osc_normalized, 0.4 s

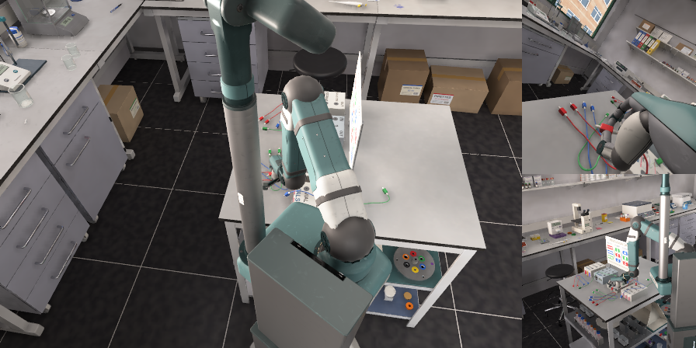R 316 443 103, 8 30 -95, 61 74 29, 1, tips 19 35 106, 19 57 109, 7 45 63. Base. Camera -366 -159 1173, 46 45 -76, 66 -75 -5

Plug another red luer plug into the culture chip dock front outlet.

[0.262, -0.110, 0.080, -0.197, -0.356, 0.174, 1.00, 0.000, 0.000, 0.000, 0.000, 0.000, 0.000, 0.000, 0.000, 0.000, 0.000, 0.000, 0.000]
